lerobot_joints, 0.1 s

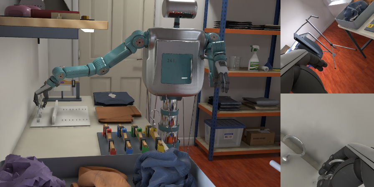R joints -16 47 57 55 22 -55 33, 123 -834 58, 0 0 -100, 2 -100 0, 8, tips 15 34 124, 24 57 126, 6 59 125. L joints 44 -4 -17 103 -3 -107 16, 545 118 266, 0 0 -100, -100 0 0, 96, tips 15 12 123, 21 -106 124, 4 -106 125. Torso joints 376. Base. Camera 2006 -492 548, -97 14 -21, 13 99 4
{"right_j1.pos": -15.8, "right_j2.pos": 46.5, "right_j3.pos": 56.8, "right_j4.pos": 55.2, "right_j5.pos": 22.5, "right_j6.pos": -54.5, "right_j7.pos": 32.9, "right_grip.pos": 9, "right_thumb_x.pos": 14.7, "right_thumb_y.pos": 34.1, "right_thumb_z.pos": 124.3, "right_index_x.pos": 23.8, "right_index_y.pos": 56.6, "right_index_z.pos": 126.0, "right_middle_x.pos": 5.8, "right_middle_y.pos": 58.5, "right_middle_z.pos": 125.2, "left_j1.pos": 44.3, "left_j2.pos": -3.7, "left_j3.pos": -17.1, "left_j4.pos": 102.8, "left_j5.pos": -2.7, "left_j6.pos": -106.7, "left_j7.pos": 16.5, "left_grip.pos": 100, "left_thumb_x.pos": 15.1, "left_thumb_y.pos": 12.0, "left_thumb_z.pos": 123.1, "left_index_x.pos": 21.2, "left_index_y.pos": -105.6, "left_index_z.pos": 124.2, "left_middle_x.pos": 4.1, "left_middle_y.pos": -106.2, "left_middle_z.pos": 125.3, "t1.pos": 375.5, "forward.pos": 0.0, "left.pos": 0.0, "turn_left.pos": 0.0}

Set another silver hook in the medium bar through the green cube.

{"right_j1.pos": -17.7, "right_j2.pos": 47.5, "right_j3.pos": 58.8, "right_j4.pos": 64.5, "right_j5.pos": 22.6, "right_j6.pos": -63.5, "right_j7.pos": 34.8, "right_grip.pos": 0, "right_thumb_x.pos": 15.2, "right_thumb_y.pos": 40.4, "right_thumb_z.pos": 122.9, "right_index_x.pos": 22.8, "right_index_y.pos": 51.8, "right_index_z.pos": 124.3, "right_middle_x.pos": 5.7, "right_middle_y.pos": 55.7, "right_middle_z.pos": 124.0, "left_j1.pos": 44.3, "left_j2.pos": -3.7, "left_j3.pos": -17.1, "left_j4.pos": 102.7, "left_j5.pos": -2.7, "left_j6.pos": -106.6, "left_j7.pos": 16.5, "left_grip.pos": 100, "left_thumb_x.pos": 15.1, "left_thumb_y.pos": 12.0, "left_thumb_z.pos": 123.1, "left_index_x.pos": 21.2, "left_index_y.pos": -105.6, "left_index_z.pos": 124.2, "left_middle_x.pos": 4.1, "left_middle_y.pos": -106.2, "left_middle_z.pos": 125.3, "t1.pos": 375.5, "forward.pos": 0.0, "left.pos": -0.1, "turn_left.pos": 0.0}
